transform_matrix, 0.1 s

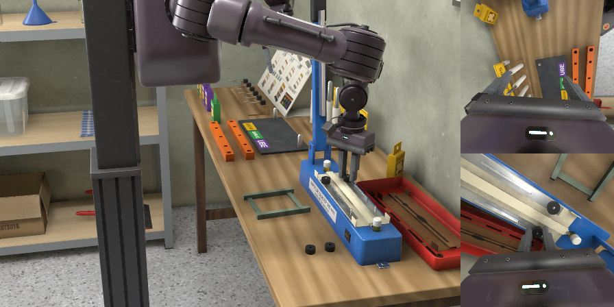R 460 -51 83, -1 -1 -100, -57 82 0, 22. L 412 304 280, 19 -11 -98, -94 27 -22, 110. Base. Camera -105 -1372 726, 18 91 -38, 98 -20 -1
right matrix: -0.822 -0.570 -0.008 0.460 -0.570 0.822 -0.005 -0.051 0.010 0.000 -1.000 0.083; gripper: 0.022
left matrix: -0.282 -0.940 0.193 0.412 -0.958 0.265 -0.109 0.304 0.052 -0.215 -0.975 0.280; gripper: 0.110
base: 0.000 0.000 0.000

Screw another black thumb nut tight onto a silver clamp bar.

right matrix: -0.827 -0.562 -0.001 0.460 -0.562 0.827 -0.007 -0.051 0.004 -0.005 -1.000 0.083; gripper: 0.037
left matrix: -0.282 -0.940 0.193 0.412 -0.958 0.265 -0.109 0.304 0.051 -0.215 -0.975 0.280
